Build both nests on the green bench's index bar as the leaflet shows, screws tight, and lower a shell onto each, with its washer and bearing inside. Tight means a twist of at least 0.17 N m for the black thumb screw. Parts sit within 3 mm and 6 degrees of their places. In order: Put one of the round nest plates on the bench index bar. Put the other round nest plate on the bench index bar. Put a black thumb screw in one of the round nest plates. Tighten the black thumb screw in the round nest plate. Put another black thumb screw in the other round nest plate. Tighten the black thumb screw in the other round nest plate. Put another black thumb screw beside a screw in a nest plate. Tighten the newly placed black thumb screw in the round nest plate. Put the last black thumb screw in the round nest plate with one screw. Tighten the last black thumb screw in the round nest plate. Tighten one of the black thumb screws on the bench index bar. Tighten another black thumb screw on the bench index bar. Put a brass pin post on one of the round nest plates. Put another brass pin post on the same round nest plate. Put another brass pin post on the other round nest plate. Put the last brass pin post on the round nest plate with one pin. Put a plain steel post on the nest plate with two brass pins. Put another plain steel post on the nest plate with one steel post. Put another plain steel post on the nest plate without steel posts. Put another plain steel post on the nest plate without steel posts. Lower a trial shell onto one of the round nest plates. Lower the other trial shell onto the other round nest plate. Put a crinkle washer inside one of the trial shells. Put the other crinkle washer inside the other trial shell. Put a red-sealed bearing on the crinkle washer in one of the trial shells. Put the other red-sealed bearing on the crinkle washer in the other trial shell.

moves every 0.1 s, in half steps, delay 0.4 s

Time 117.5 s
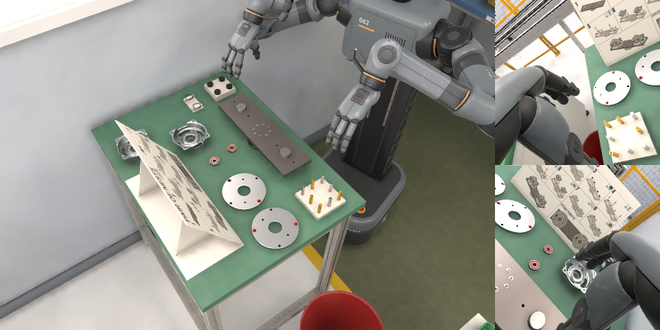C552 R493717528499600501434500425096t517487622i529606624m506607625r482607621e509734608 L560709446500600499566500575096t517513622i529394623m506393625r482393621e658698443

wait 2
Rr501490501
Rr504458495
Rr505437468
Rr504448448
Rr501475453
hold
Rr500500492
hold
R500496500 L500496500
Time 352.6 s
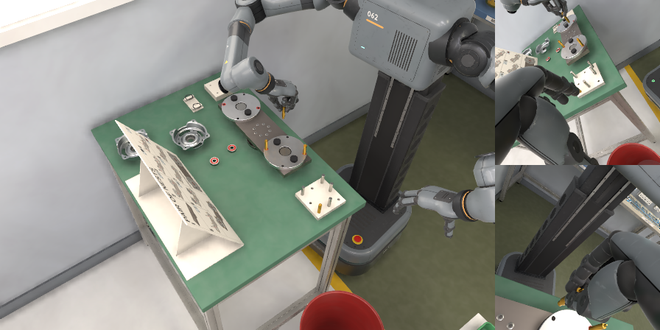C552 R520735499506600501593494536000t517538623i524552624m506556625r486542557e500689571 L600718381500600500566500425096t517513622i529394623m506393625r482393621e683684413

R464568556500492500500
R482574530
R493560507
R500534500502498502500
hold
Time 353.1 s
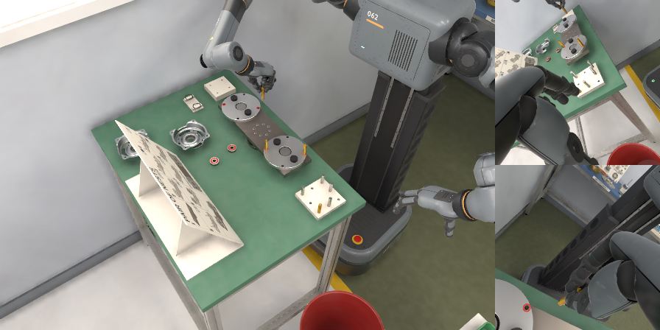C552 R505738523506600502588494547000t517538623i524552624m506556625r486543557e503676587 L600718382500600499566499425096t517513622i529394623m506393625r482393621e683684413

Rt499507497i501500500
Rt498505498m500494498
R500502500i500501500
R502508498m500493497
R504514499
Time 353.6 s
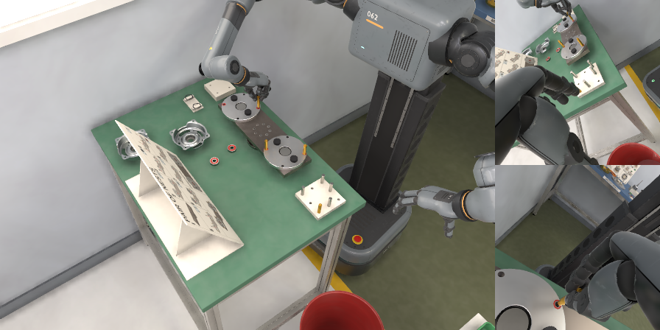C552 R502751527506600503587494549000t517538623i524552624m506556625r486543557e504680587 L600718381500600499566499425096t517513622i529394623m506393625r482393621e683684413

R504518501
R502516502
R500510502
hold
Rt500507498m500492496
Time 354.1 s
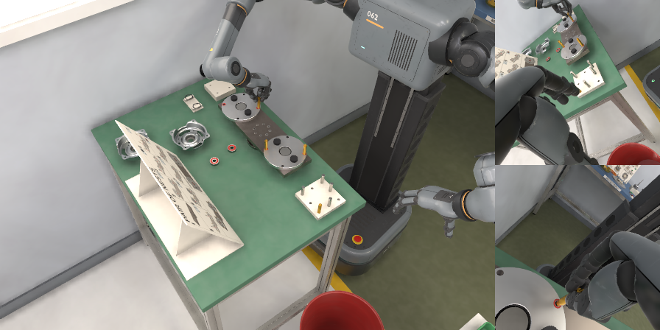C552 R503753526506600502587494549000t516538623i524552624m506556625r486543557e504681587 L600718381500600499566499425096t517513622i529394623m506393625r482393621e683684413

hold
Rt500509497i500499500m500491495
R500508500
R500512500
R502512500m500492496
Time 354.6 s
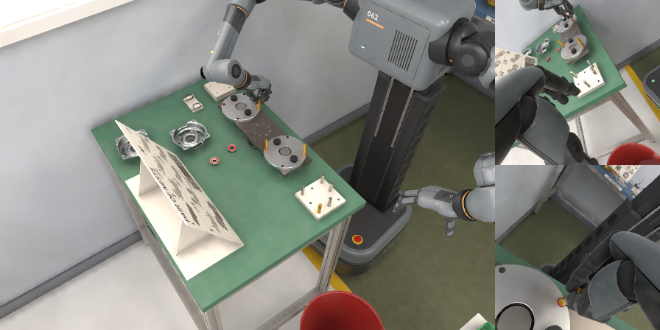C552 R503755527506600503587494549000t516538623i524552624m506556625r486543557e504682587 L600718381500600499566499425096t517513622i529394623m506393625r482393621e683684413

hold
hold
Rt500507498m500495498
Rt500502499m500498499
Rt500499500i500501500m500501500
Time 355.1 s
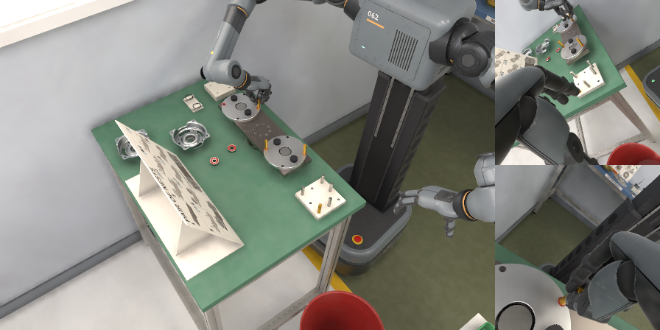C552 R503755527506600502587494549000t516538623i524552624m506556624r486543557e504682586 L600718381500600499566499425096t517513622i529394623m506393625r482393621e683684413

Rt500499500i500502500m500501500
Rt500499500i500503500m500502500
Rt500498500i500503500m500502500
Rt500494500i501508500m500506500r500499501
Rt501490500i501513500m500509500r500499505
Rt501492500i501511501m500507500
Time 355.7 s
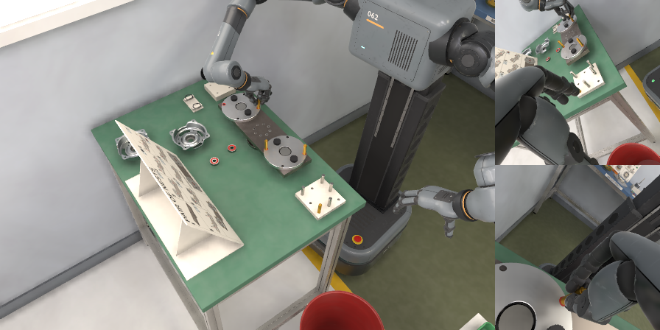C552 R503756527506600503587494549003t516536623i524552624m506557624r486543557e504683586 L600718381500600499566499425096t517513622i529394623m506393625r482393621e683684413

Rt501497500r500499505
Rr500499505
Rr500499504
R500496500r500499503
R500476500r500499502
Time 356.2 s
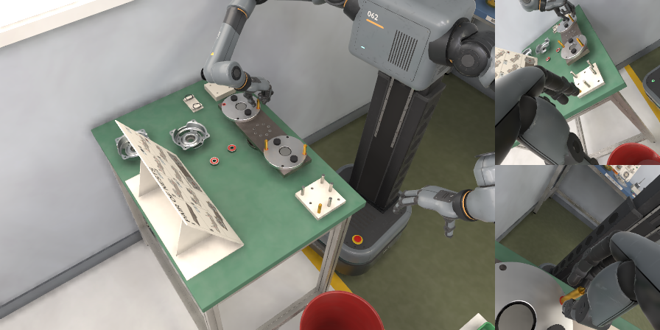C552 R503757527506600503587494549022t517527623i525565624m506565624r487542561e504683586 L600718381500600499566499425096t517513622i529394623m506393625r482393621e683684413

R501456494500502500500
R513454463500508500500
R530464431500514500500
R539484410500520500500
R540500402500524498500
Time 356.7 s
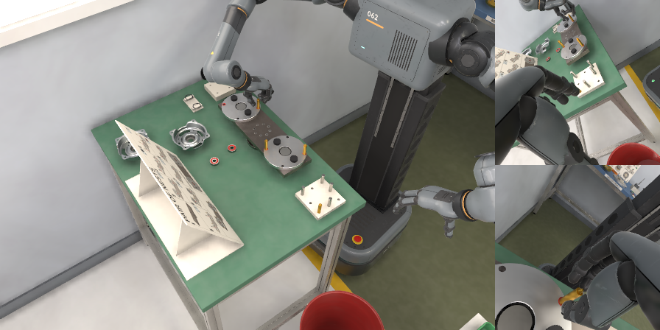C552 R503754527506600502587494549023t517527623i525567625m506566624r487540566e504682587 L600718381500600499566499425096t517513622i529394623m506393625r482393621e683684413

R540506399500526498500
R540508400500528500500
R542510401498532500500
R542510401498534500500
R542510401498534502500
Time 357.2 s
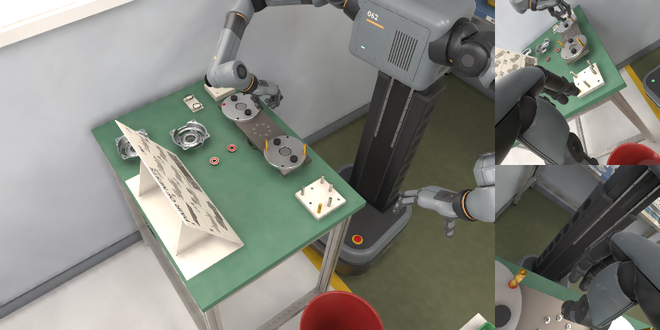C552 R511747508506600502593493536023t517527623i525567625m506566624r487540567e501687577 L600718381500600499566499425096t517513622i529394623m506393625r482393621e683684413

R542510401498534502500
R542510401498536500500
R540508400498536500500
R540510400498534500500
R540510400498534502500
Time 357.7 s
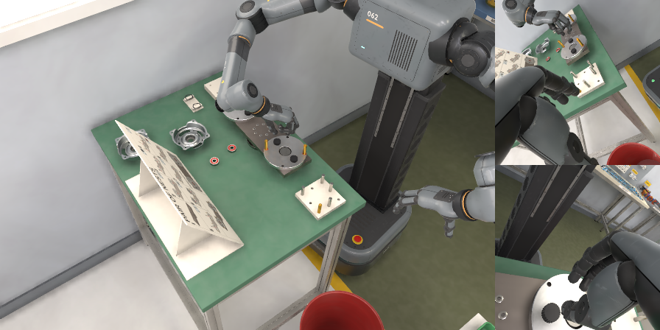C552 R522750481507600500599493508023t517527623i525567625m506566624r487540567e500696560 L600718381500600499566499425096t517513622i529394623m506393625r482393621e683684413

R542510401498532502500
R542510401498530500500
R540514400498528500500
R538518402498526502500
R534534414498522502500
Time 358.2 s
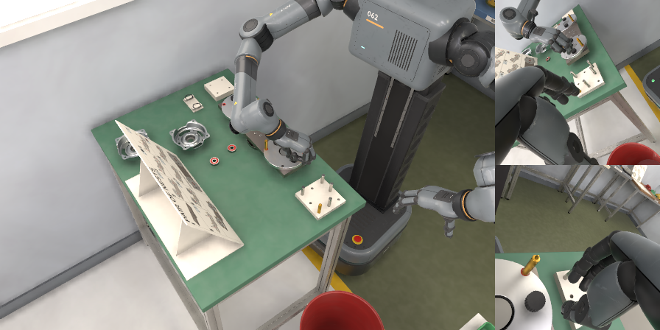C552 R533752454506600498597493476023t517527623i525567625m506566624r487540567e504701543 L600718381500600499566499425096t517513622i529394623m506393625r482393621e683684413

R528554429498518502500
R515558462498512502500
R504552488
R498534502
hold
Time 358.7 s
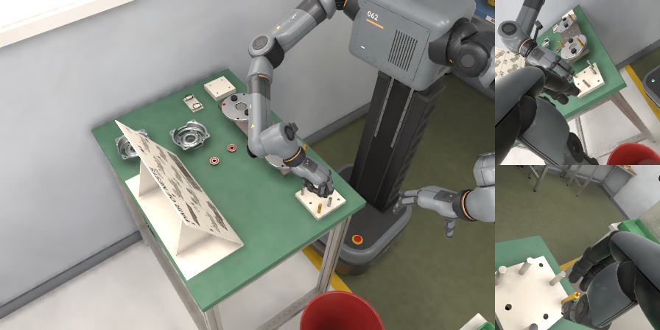C552 R544757428506600496588493453023t517527623i525567625m506566624r487540567e512704523 L600718381500600499566499425096t517513622i529394623m506393625r482393621e683684413

hold
hold
Rt500502500i500497500m500498500
Rt500504500i499495500m500496500
R498500502i499495500
